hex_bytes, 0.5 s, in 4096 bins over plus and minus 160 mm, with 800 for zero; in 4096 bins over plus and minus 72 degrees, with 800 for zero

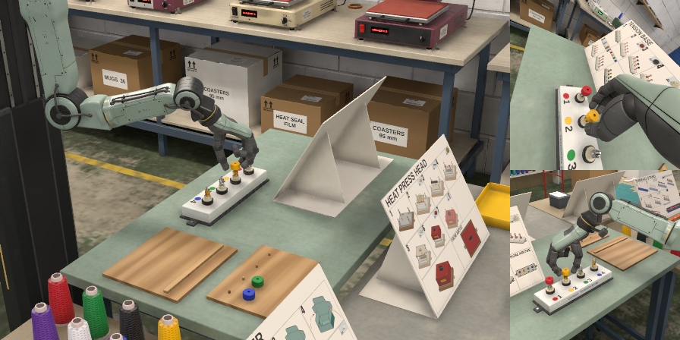R -74 888 1889, 1 100 0, 93 -1 38, 31, tips 19 31 149, 31 81 150, 8 81 150, -13 48 79. Base. Camera 988, -1 43 90, 100 2 0

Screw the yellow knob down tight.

7F78007FE80E7FF361BAF800800800800800800800800800800800800800800800
